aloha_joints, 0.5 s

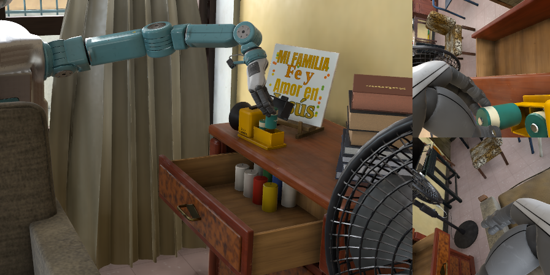R joints 117 38 -47 141 -100 91 -16, 421 -32 464, 21 91 -35, 83 -36 -42, 96, tips 15 -12 123, 21 106 124, 4 106 125. L joints -39 113 50 37 130 -64 -92, 583 695 286, 25 44 -86, -74 66 12, 26, tips 15 -26 124, 21 -66 125, 4 -66 125. Torso joints 135. Camera 1929 -276 721, -83 47 -30, 49 87 2
[-0.673, 1.965, 0.879, 0.652, 2.267, -1.114, -1.610, 0.27, 0.015, -0.026, 0.124, 0.021, -0.066, 0.125, 0.004, -0.066, 0.125, 2.035, 0.672, -0.817, 2.465, -1.753, 1.597, -0.287, 1.00, 0.015, -0.012, 0.123, 0.021, 0.106, 0.124, 0.004, 0.106, 0.125, 0.135]

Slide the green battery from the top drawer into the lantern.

[-0.729, 1.995, 0.906, 0.559, 2.321, -1.152, -1.690, 0.11, 0.016, -0.042, 0.120, 0.020, -0.056, 0.122, 0.004, -0.060, 0.123, 2.035, 0.672, -0.816, 2.465, -1.752, 1.596, -0.288, 1.00, 0.015, -0.012, 0.123, 0.021, 0.106, 0.124, 0.004, 0.106, 0.125, 0.135]
